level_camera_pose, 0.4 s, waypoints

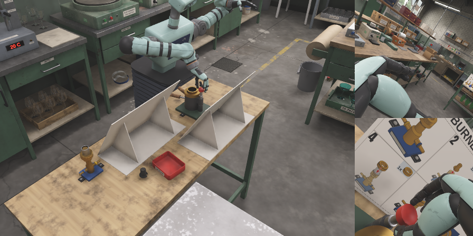R 121 846 1322, 0 100 -1, 71 -1 -70, 24, tips 13 14 104, 12 65 106, 6 36 62. L 422 609 1832, 38 20 -90, -92 6 -38, 81, tips 13 10 103, 18 -89 104, 3 -89 105. Base. Camera 1000, 0 62 79, 100 0 0
R530711580500600499571499430024t500500500i500500500m500500500 L605652708538520410408506462081t500500500i500500500m500500500 B500500500

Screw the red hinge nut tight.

R530712580501600500572499431025 L606652708538520410408506462081
